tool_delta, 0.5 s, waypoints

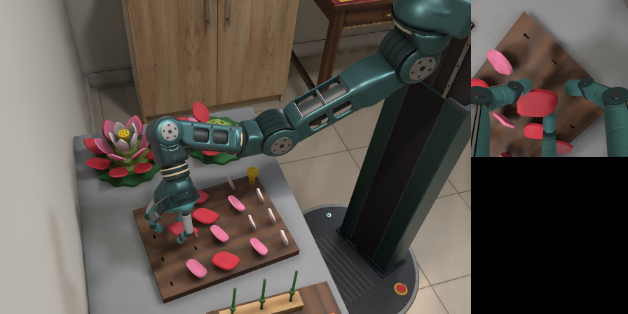R -114 941 636, -12 98 -13, -58 4 81, 49, tips 0 -34 152, 26 15 151, -30 17 152. Base. Camera 1057, 2 74 68, 100 -3 0

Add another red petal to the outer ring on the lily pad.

R418577461489503564484t500503499i500500501m505497499 B500500500
